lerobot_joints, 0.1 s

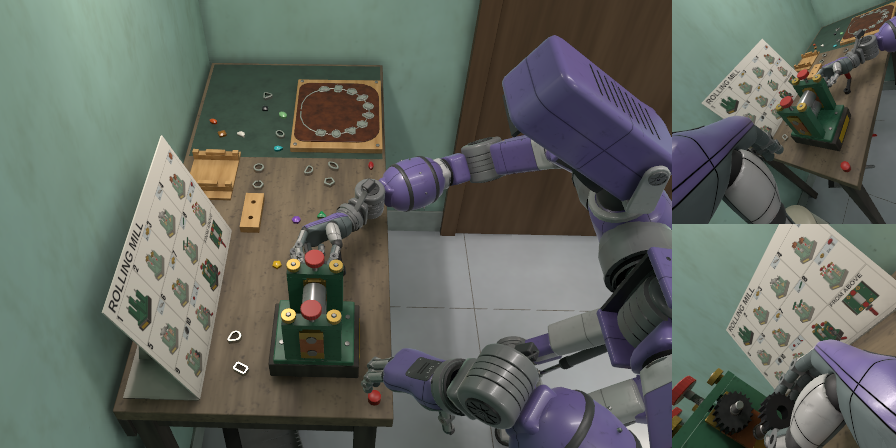R joints 64 38 -40 85 135 -25 1, 609 -68 99, 2 100 -3, 100 -2 -1, 34, tips 15 22 124, 25 71 125, 6 71 125, -10 42 56. L joints 133 84 -72 113 107 -78 -7, 448 310 273, 0 0 -100, -77 64 0, 96, tips 15 12 123, 21 -106 124, 4 -106 125, -13 -107 122. Torso joints 317. Base. Camera 539 722 1095, 2 -67 -74, -100 -3 -1
{"right_j1.pos": 64.2, "right_j2.pos": 38.3, "right_j3.pos": -39.9, "right_j4.pos": 85.2, "right_j5.pos": 135.4, "right_j6.pos": -25.2, "right_j7.pos": 0.9, "right_grip.pos": 36, "right_thumb_x.pos": 14.7, "right_thumb_y.pos": 21.5, "right_thumb_z.pos": 124.2, "right_index_x.pos": 24.5, "right_index_y.pos": 70.9, "right_index_z.pos": 125.2, "right_middle_x.pos": 6.4, "right_middle_y.pos": 70.7, "right_middle_z.pos": 125.0, "right_ring_x.pos": -9.8, "right_ring_y.pos": 42.3, "right_ring_z.pos": 56.3, "left_j1.pos": 133.1, "left_j2.pos": 84.1, "left_j3.pos": -71.8, "left_j4.pos": 112.9, "left_j5.pos": 107.4, "left_j6.pos": -78.2, "left_j7.pos": -7.3, "left_grip.pos": 100, "left_thumb_x.pos": 15.0, "left_thumb_y.pos": 12.0, "left_thumb_z.pos": 123.1, "left_index_x.pos": 21.1, "left_index_y.pos": -105.7, "left_index_z.pos": 124.2, "left_middle_x.pos": 4.0, "left_middle_y.pos": -106.2, "left_middle_z.pos": 125.3, "left_ring_x.pos": -12.5, "left_ring_y.pos": -106.9, "left_ring_z.pos": 121.5, "t1.pos": 316.7, "forward.pos": 0.0, "left.pos": 0.0, "turn_left.pos": 0.0}

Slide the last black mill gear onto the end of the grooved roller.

{"right_j1.pos": 64.1, "right_j2.pos": 38.1, "right_j3.pos": -39.6, "right_j4.pos": 85.1, "right_j5.pos": 135.5, "right_j6.pos": -25.4, "right_j7.pos": 0.7, "right_grip.pos": 20, "right_thumb_x.pos": 17.7, "right_thumb_y.pos": 50.4, "right_thumb_z.pos": 115.1, "right_index_x.pos": 22.4, "right_index_y.pos": 55.5, "right_index_z.pos": 121.1, "right_middle_x.pos": 5.8, "right_middle_y.pos": 55.8, "right_middle_z.pos": 119.8, "right_ring_x.pos": -9.8, "right_ring_y.pos": 41.5, "right_ring_z.pos": 56.8, "left_j1.pos": 133.1, "left_j2.pos": 84.1, "left_j3.pos": -71.8, "left_j4.pos": 112.9, "left_j5.pos": 107.4, "left_j6.pos": -78.2, "left_j7.pos": -7.3, "left_grip.pos": 100, "left_thumb_x.pos": 15.0, "left_thumb_y.pos": 12.0, "left_thumb_z.pos": 123.1, "left_index_x.pos": 21.1, "left_index_y.pos": -105.7, "left_index_z.pos": 124.2, "left_middle_x.pos": 4.0, "left_middle_y.pos": -106.2, "left_middle_z.pos": 125.3, "left_ring_x.pos": -12.5, "left_ring_y.pos": -106.9, "left_ring_z.pos": 121.5, "t1.pos": 316.7, "forward.pos": -0.1, "left.pos": 0.0, "turn_left.pos": 0.0}
